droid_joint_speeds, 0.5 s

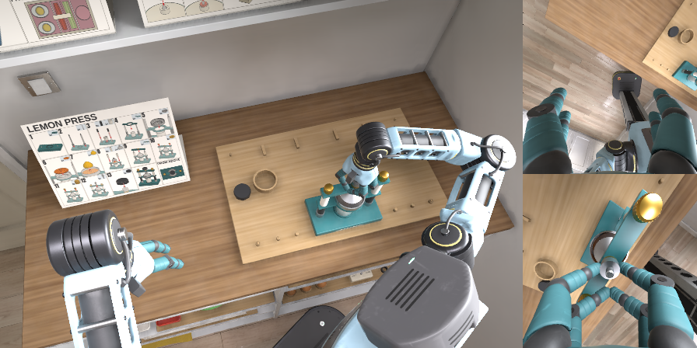R joints 58 81 -41 135 -81 105 52, 333 -288 1091, 0 0 -100, -100 -2 0, 20, tips 18 -18 130, 19 18 131, -19 5 126, -19 -6 126. L joints 160 35 -129 74 -42 115 -60, 412 260 1386, 0 0 -100, 0 -100 0, 112, tips 19 66 131, 19 -66 131, -19 -66 131, -19 66 131. Torso joints 756. Base. Camera 173 210 2047, 33 -32 -89, -69 -72 0

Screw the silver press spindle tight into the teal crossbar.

[0.00, 0.02, -0.02, -0.12, -0.05, -0.01, 2.05, 0.96, 0.000, 0.002, -0.002, -0.002, -0.003, -0.003, 0.000, -0.002, -0.002, 0.000, 0.002, -0.002, 0.00, 0.00, 0.00, 0.00, 0.00, 0.00, 0.00, 0.00, 0.000, 0.000, 0.000, 0.000, 0.000, 0.000, 0.000, 0.000, 0.000, 0.000, 0.000, 0.000, 0.000, 0.000, 0.000, 0.000]
